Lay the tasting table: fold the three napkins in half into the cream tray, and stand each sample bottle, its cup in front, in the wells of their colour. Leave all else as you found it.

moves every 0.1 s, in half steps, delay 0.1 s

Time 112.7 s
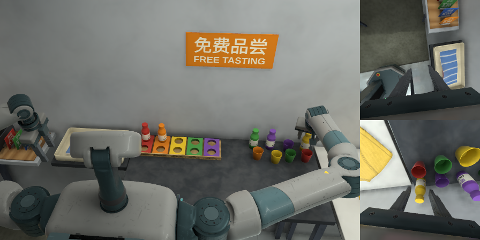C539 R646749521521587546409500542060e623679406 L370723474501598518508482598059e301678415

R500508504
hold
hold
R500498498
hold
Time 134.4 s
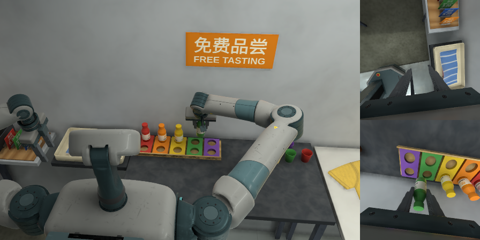C539 R522741535504587549400500508039e588667453 L369723474501598518508482598059e301677415

R486540499
R494532498
R498522498
hold
hold
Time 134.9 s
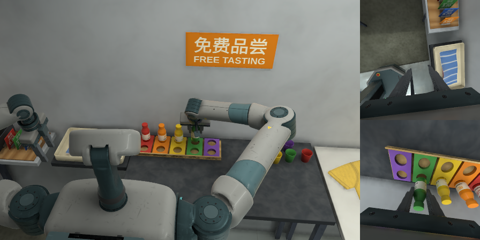C539 R518748535504587550400500508039e585671456 L369723474501598518508482598059e301677415

hold
hold
R502500496
R502502496
R502506496
R502510496
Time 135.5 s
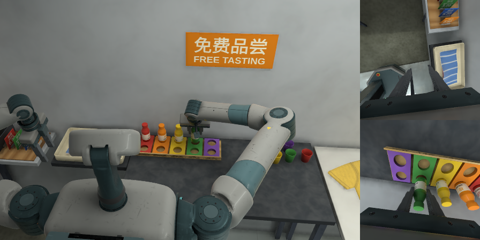C539 R518749535504587550400500508039e585672456 L369723474501598518508482598059e301677415

R502514496
R502516496
R502518496
R502518498
R500516498
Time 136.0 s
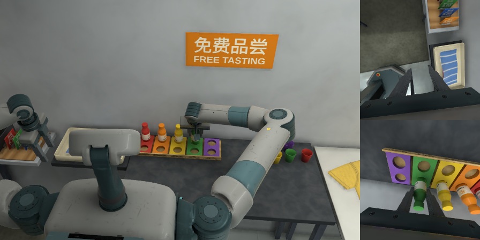C539 R518752534504587550400500508039e585673456 L369723474501598518508482598059e301677415

R500512498
hold
R502502498
hold
hold
hold
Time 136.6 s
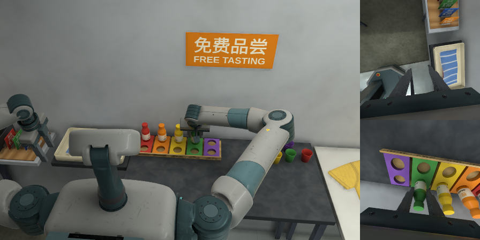C539 R518754535504587550400500508039e585675456 L369723474501598518508482598059e301677415

R502498498502500500521
hold
hold
hold
hold
hold
